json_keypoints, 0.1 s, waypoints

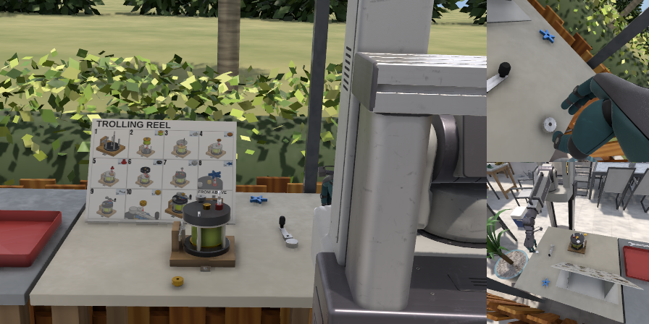R 667 107 60, 0 0 -100, 97 23 0, 36, tips 15 22 122, 23 73 123, 7 73 123, -9 32 78, -18 32 70. Base. Camera -757 324 621, 96 2 -29, 3 -100 3
{"arm": {"points": [666.6, 106.5, 179.9, 639.9, 100.2, 59.8, 694.4, 113.1, 60.1], "thumb": [14.5, 21.9, 121.8], "index": [23.4, 72.7, 122.7], "middle": [6.7, 73.2, 123.0], "ring": [-9.0, 31.7, 78.0], "little": [-18.2, 32.3, 69.6]}, "base": [0.0, 0.0, 0.000]}

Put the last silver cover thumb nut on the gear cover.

{"arm": {"points": [666.3, 110.5, 151.9, 639.7, 104.3, 31.7, 694.3, 117.2, 32.1], "thumb": [14.6, 21.9, 121.7], "ring": [-8.9, 31.4, 76.7], "little": [-18.0, 32.5, 70.4]}, "base": [0.3, 0.1, -0.001]}
